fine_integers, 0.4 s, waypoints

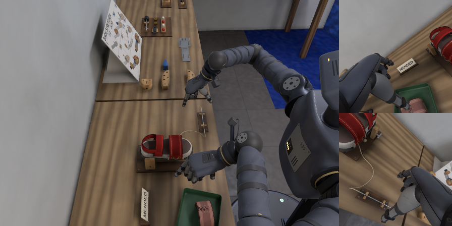R 427 -316 116, -19 -1 -98, 98 1 -19, 72, tips 15 -12 123, 15 105 124, 6 44 74, -10 40 66, -22 39 60. L 460 94 193, 18 1 -98, -98 -5 -18, 71, tips 15 13 123, 15 -104 124, 6 -43 74, -10 -40 66, -22 -39 60. Base. Camera 524 586 986, 2 -69 -72, -100 -2 0
42747,-31601,11556,-21118,-21403,2104,7183,1546,-1226,12301,1545,10539,12383,593,4374,7413,-982,4010,6575,-2152,3934,5972,45990,9382,19348,-21847,20688,-1840,7126,1455,1259,12269,1493,-10401,12424,648,-4334,7441,-993,-4024,6598,-2151,-3912,5952,0,0,0

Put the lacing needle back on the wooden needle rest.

44800,-27861,16121,-21626,-22788,128,7186,1551,-1240,12323,1521,10570,12375,572,4400,7365,-988,4006,6543,-2131,3936,5980,45979,9406,19275,-21848,20695,-1844,7153,1461,1270,12265,1491,-10481,12387,649,-4335,7452,-998,-4034,6588,-2104,-3890,5954,12,0,5
